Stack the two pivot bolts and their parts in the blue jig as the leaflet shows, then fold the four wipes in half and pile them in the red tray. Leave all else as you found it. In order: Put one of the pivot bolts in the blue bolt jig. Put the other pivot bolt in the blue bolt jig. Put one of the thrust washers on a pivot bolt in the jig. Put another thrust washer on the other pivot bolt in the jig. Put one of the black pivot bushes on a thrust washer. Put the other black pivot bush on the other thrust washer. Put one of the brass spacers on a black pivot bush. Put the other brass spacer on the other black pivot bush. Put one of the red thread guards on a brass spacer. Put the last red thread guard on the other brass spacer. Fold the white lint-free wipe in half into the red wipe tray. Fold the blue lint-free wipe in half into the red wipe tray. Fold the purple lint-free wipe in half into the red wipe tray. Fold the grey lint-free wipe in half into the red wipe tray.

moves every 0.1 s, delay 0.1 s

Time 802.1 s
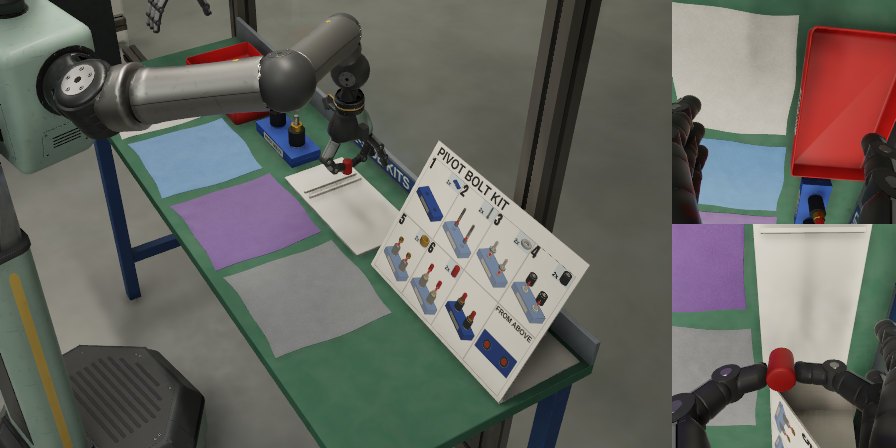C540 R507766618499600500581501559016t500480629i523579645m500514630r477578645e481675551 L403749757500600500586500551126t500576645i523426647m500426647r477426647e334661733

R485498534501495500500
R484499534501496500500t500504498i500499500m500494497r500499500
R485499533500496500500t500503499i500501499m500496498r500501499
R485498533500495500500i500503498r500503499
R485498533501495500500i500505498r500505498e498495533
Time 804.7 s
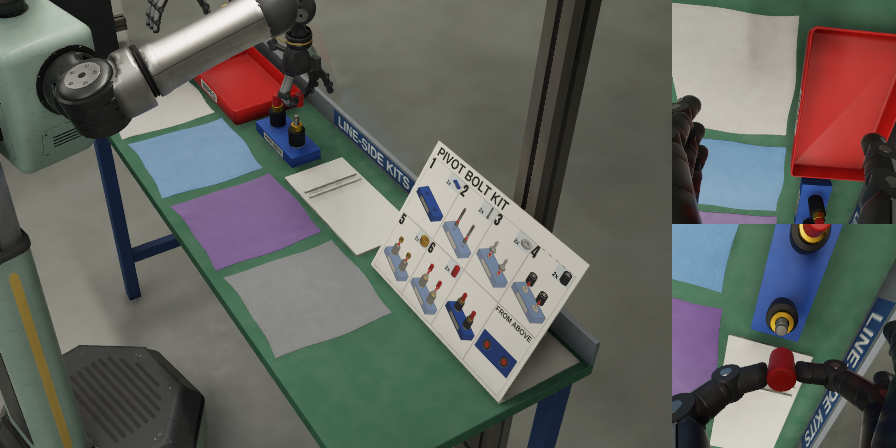C540 R481766682500600500560500580016t500480629i523584642m500514630r477584642e471673610 L403749757500600500586500551126t500576645i523426647m500426647r477426647e334661733

R494512504
R495514503
R497512501
R498509499
R499504498
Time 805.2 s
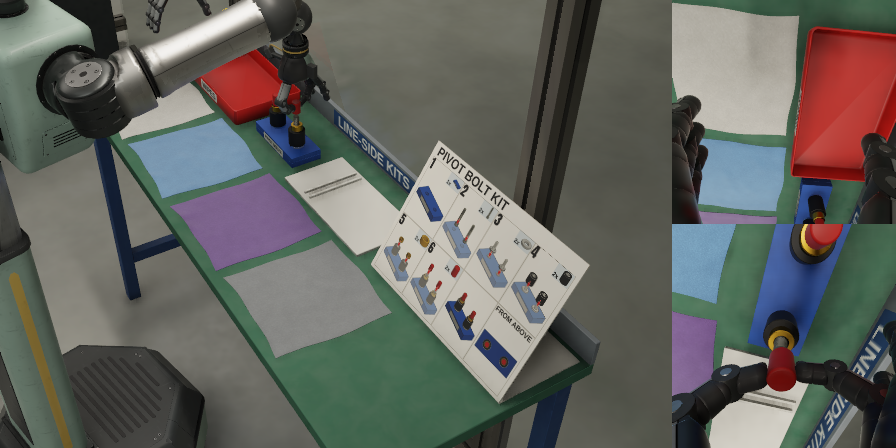C540 R479773684500600500560500580016t500480629i523584642m500514630r477584642e471677613 L403749757500600500586500551126t500576645i523426647m500426647r477426647e334661733

hold
hold
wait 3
R501500498
hold
R500499497
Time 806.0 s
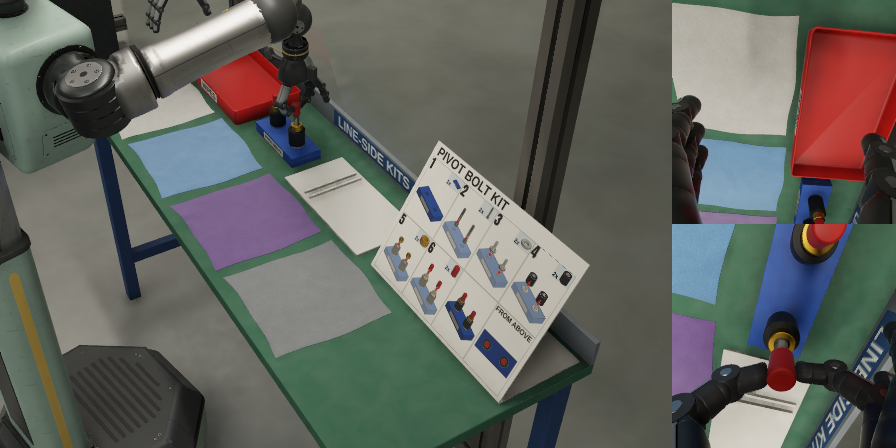C540 R479773684500600500560500580016t500480629i523584642m500514630r477584642e471678613 L403749757500600500586500551126t500576645i523426647m500426647r477426647e334661733

hold
hold
hold
R500500499
hold
R499501499
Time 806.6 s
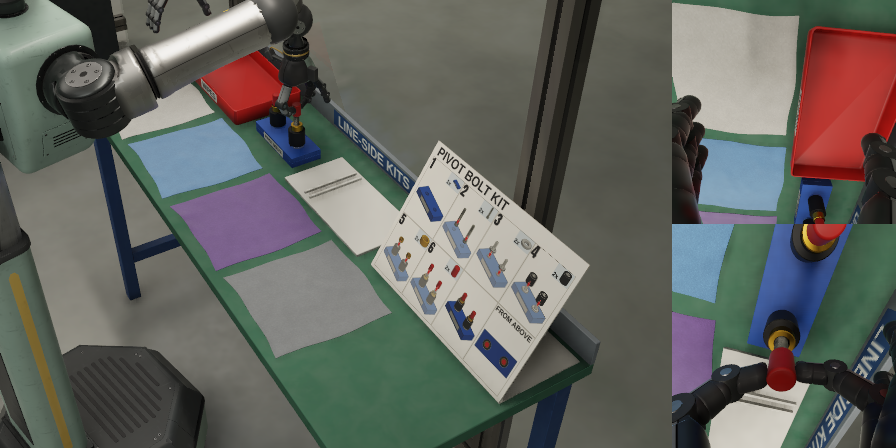C540 R479774683500600500560500580016t500480629i523584642m500514630r477584642e471678612 L403749757500600500586500551126t500576645i523426647m500426647r477426647e334661733

hold
R499502499
R499502498
R499502498
R499502498
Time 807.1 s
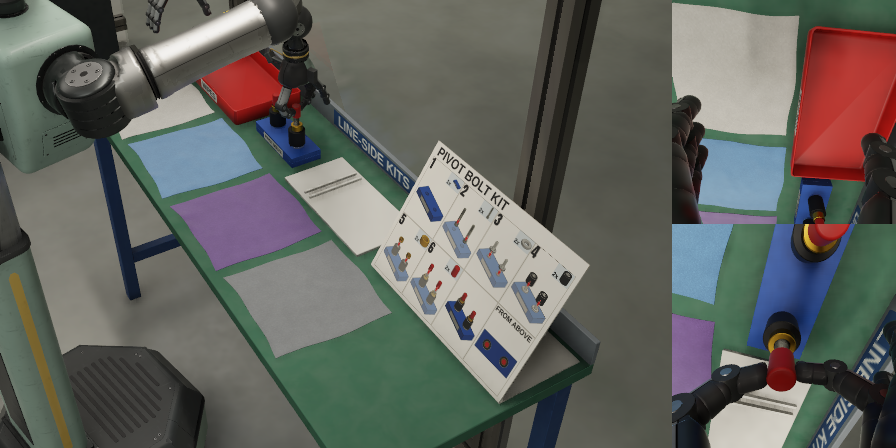C540 R479775683500600500560500580016t500480629i523584642m500514630r477584642e471679613 L403749757500600500586500551126t500576645i523426647m500426647r477426647e334661733

R499503499
R500503499
R500503498
R499502498
R499502498
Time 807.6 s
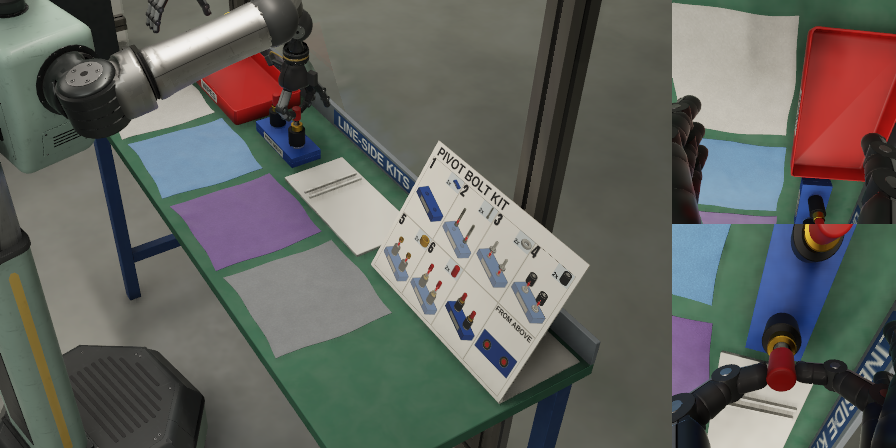C540 R479777683500600500560500580016t500480629i523584642m500514630r477584642e472680613 L403749757500600500586500551126t500576645i523426647m500426647r477426647e334661733

R499502499e497500505
R499503499
R499502499
R500503498
R500502498
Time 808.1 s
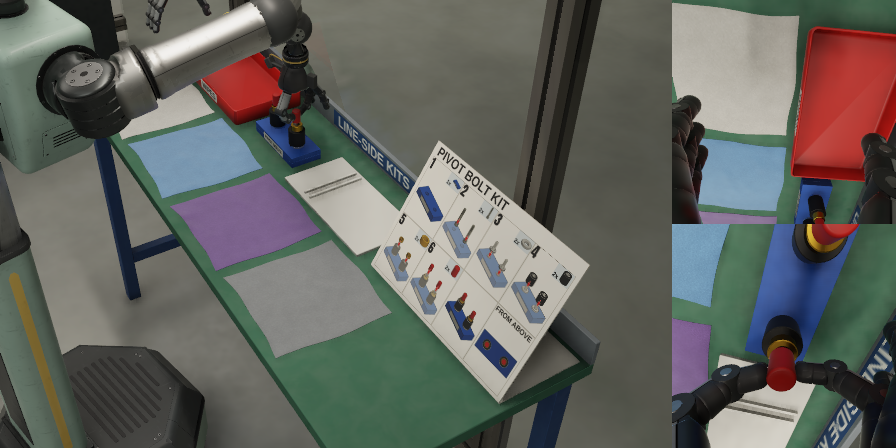C540 R478778683499600500560500580016t500480629i523584642m500514630r477584642e471680613 L403749757500600500586500551126t500576645i523426647m500426647r477426647e334661733

R500502499
R499502499
R499503499
R499503498
R500502498
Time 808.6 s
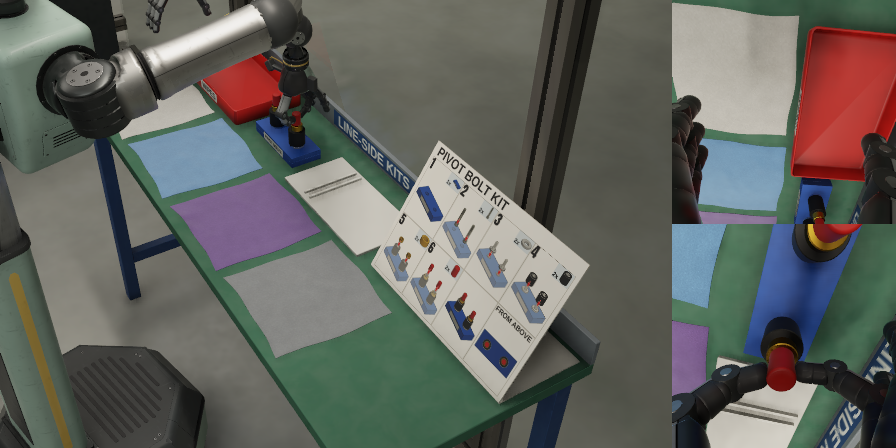C540 R479780683500600500560500580016t500480629i523584642m500514630r477584642e471681613 L403749757500600500586500551126t500576645i523426647m500426647r477426647e334661733

Rm500495498
R500499499t500504498i500498501m500493497r500498501
Ri500496502r500496502
Rr500495502
Ri500496502
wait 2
Rt500504499i500498501r500499501
Rt500499505m500499504
Rt500484515i500497501m500517515r500497501
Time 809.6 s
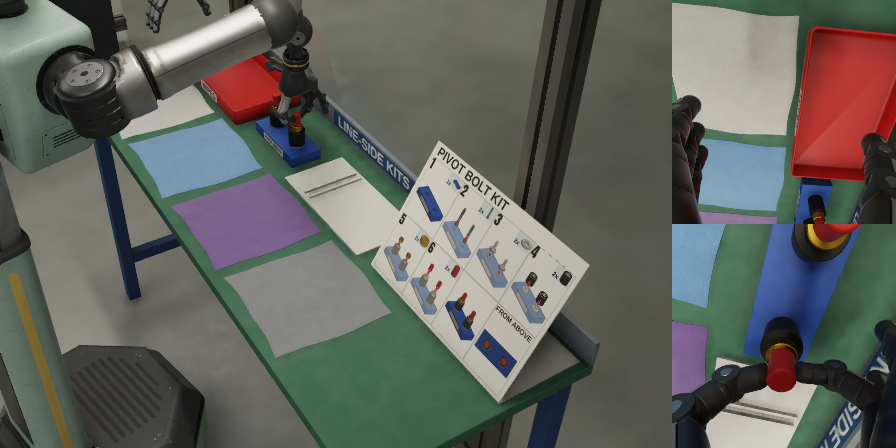C540 R479780683500600500560500580016t500481628i523579644m500514630r477579644e471681613 L403749757500600500586500551126t500576645i523426647m500426647r477426647e334661733

R499500498t500462519i500497502m500542519r500496502
Rt500450511i500497502m500553511
Rt500462503m500537502r500498501
hold
Rt500490498i500499500m500509498
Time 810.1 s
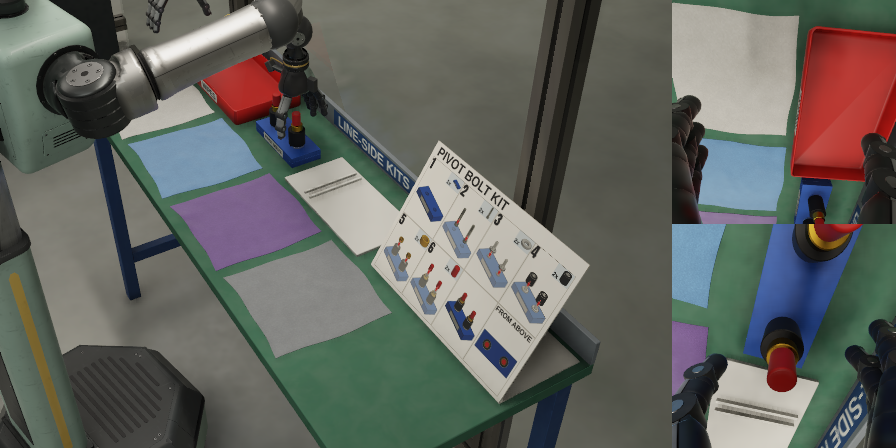C540 R479780683499600500560500580101t500441648i523575646m500560650r477575646e471681613 L403749757500600500586500551126t500576645i523426647m500426647r477426647e334661733

Rt500494498
Rt500499499i500498500m500501499r500499500 Lt500498500i500501500m500501500r500501500
R500498499t500504499i500495500m500495499r500495500 L499499498t500495500i500505500m500505500r500505500
R500496499t500508500i500492500m500491500r500492500 L499499496t500492500i500508500m500508500r500508500
R499494499t500509500i500491500m500490500r500490500 L499500494t500490500i500510500m500510500r500510500
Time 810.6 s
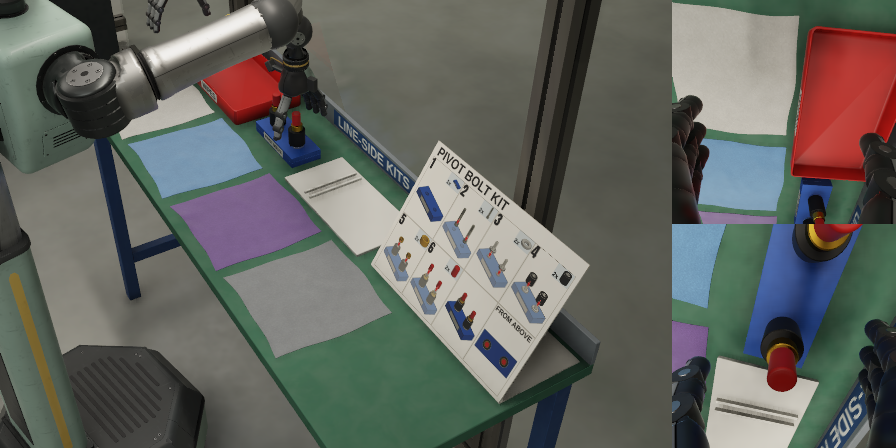C540 R479780683500600500560500580124t500428646i523571647m500570647r477572647e471681613 L403749757500600500586500551126t500573645i523428647m500428647r477428647e334661733

R499493498t500509500i500490500m500490500r500490500 L499500493500499500500t500490500i500510500m500510500r500510500
R499490498t500508499i500490499m500490499r500490499 L498501491t500492500i500510500m500510500r500510500
R500488498t500506499i500490499m500490499r500490499 L498501489500499500500t500493500i500510500m500510500r500510500
R500487499t500506500i500490500m500489500r500490500 L498501488500499500500t500494500i500511500m500511500r500511500
R500487499t500506500i500490500m500489500r500490500 L498501488500499500500t500494500i500511500m500511500r500511500
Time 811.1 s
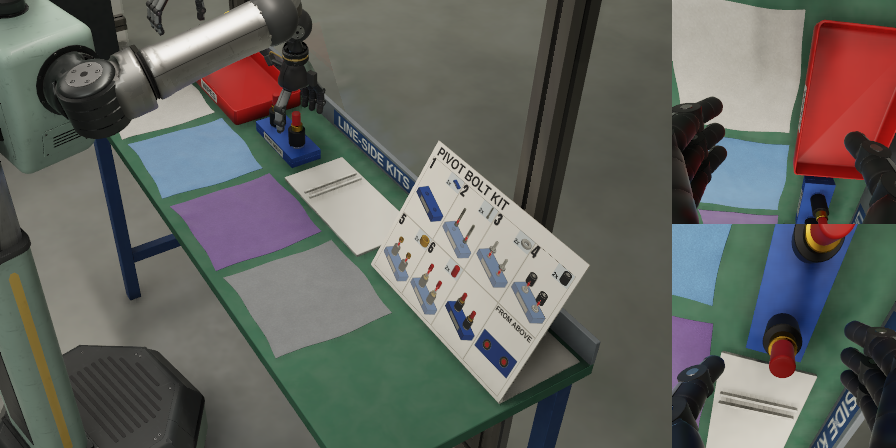C540 R479776683500600500560500580095t500441645i523555647m500554646r477555647e471679613 L402750754500600500585500552098t500560646i523444647m500444647r477444647e332661734

R499486499t500508499i500489500m500489500r500489500 L497501488500499500500t500493500i500511500m500511500r500511500
R499486499t500509499i500488500m500489500r500488500 L497501487500499500500t500492499i500511500m500511500r500511500
R499487498500495500500t500509500i500488500m500489500r500488500 L498501488500499500500t500491499i500511500m500511500r500511500
R500487498500489500500t500509500i500495500m500495500r500495500 L498501488500499500500t500490500i500505500m500505500r500505500
R499487498500485500500t500510500i500495500m500496500r500495500 L498501488500499500500t500490500i500505500m500505500r500505500
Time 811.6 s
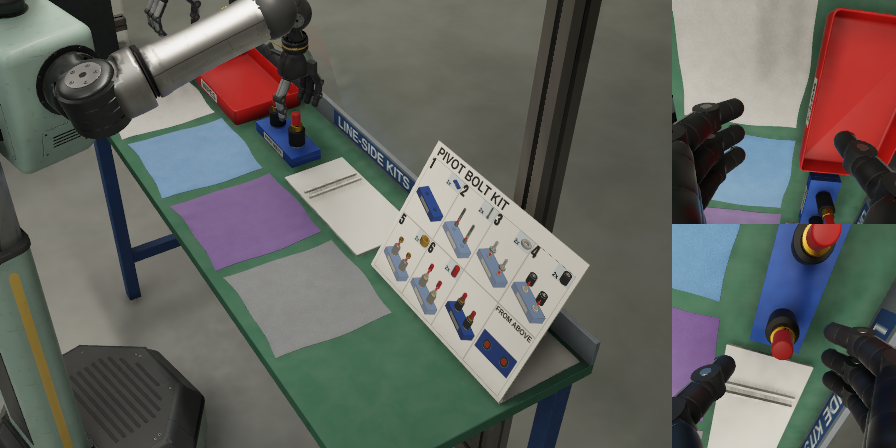C540 R479770683500600500559500581072t500449645i523541647m500539646r477540647e471675612 L401751748500600500584500554075t500552645i523459647m500459647r477459647e330662734

R498487498500483500500t500510500i500496500r500496500 L498501488500499500500t500490500i500504500m500504500r500504500
R496488498500482500500t500510500m500498500 L498502488500499500500t500490500
R494488497500482500500t500503500m500497500e495488502 L498502488500499500500t500498499i500503499m500503499r500503499
R493490496500482500500m500499500 L498501488500499500500t500489498i500508499m500508499r500508499
R491491496500482499500t500502500 L498501488500499500500t500498500i500501500m500501500r500501500
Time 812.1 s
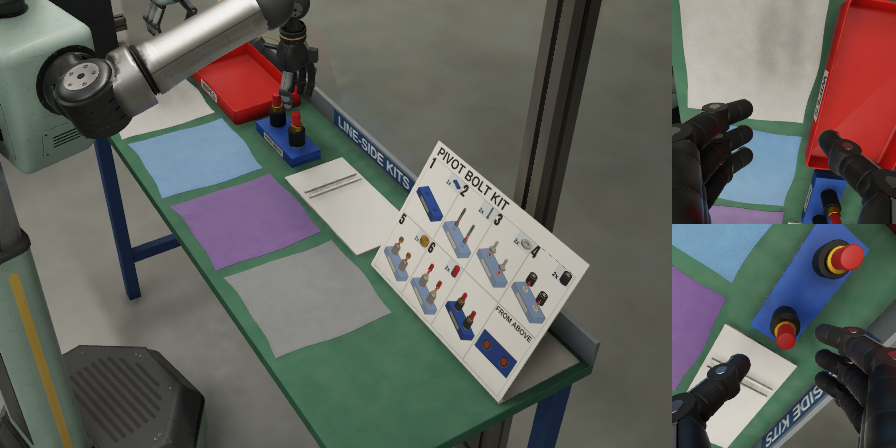C540 R477763683499600500530500595053t500463645i523533647m500533647r477533647e470669611 L401752742500600500583500556054t500538645i523467647m500467647r477467647e329662735

R489494495500482500500t500504500i500498500m500499500r500498500 L498502488500499500500t500496500i500501500m500501500r500501500
R488495495500482500500t500501500i500499500m500501500r500500499 L498502488500499500500t500501500i500497500m500497500r500497500
R489497494500482500500t500502500i500501500r500501500 L498502488500499500500
R489499494500482500500i500501500r500501500 L499502488500499500500
R488500494500482500500 L499502488500498500500
